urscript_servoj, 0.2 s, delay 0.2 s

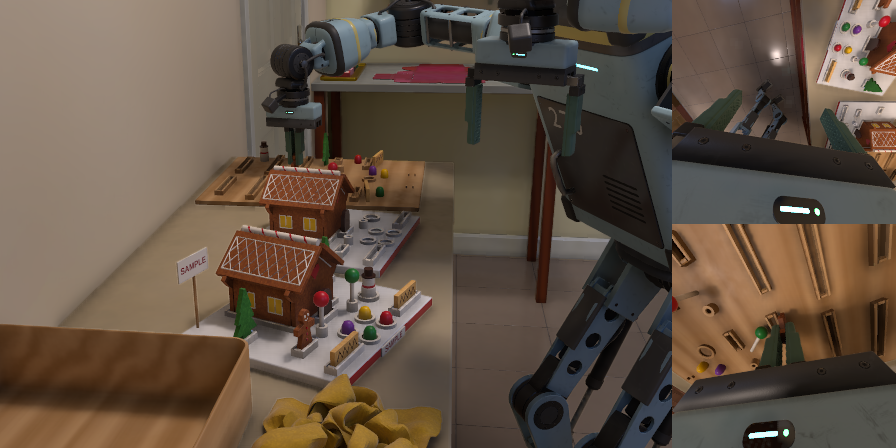R joints 127 72 -115 92 -86 78 -35, 476 -497 54, 0 0 -100, 79 -61 0, 7. L joints 148 58 -100 118 -66 98 -80, 401 271 265, 0 0 -100, 64 -77 0, 110. Torso joints 433. Base. Camera 920 1105 501, -30 -89 -34, -95 32 -1
servoj([2.2129, 1.2653, -1.9985, 1.6000, -1.5045, 1.3625, -0.6062]) # right
rq_move(239) # right
servoj([2.5758, 1.0154, -1.7472, 2.0553, -1.1443, 1.7159, -1.4042]) # left
rq_move(0) # left
set_torso([0.433])
set_base([0.000, 0.000, 0.0000])

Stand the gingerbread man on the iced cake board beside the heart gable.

servoj([2.2391, 1.2696, -1.9786, 1.6113, -1.4993, 1.4067, -0.6076]) # right
rq_move(237) # right
servoj([2.5758, 1.0163, -1.7472, 2.0558, -1.1443, 1.7160, -1.4044]) # left
set_base([0.000, 0.000, -0.0001])
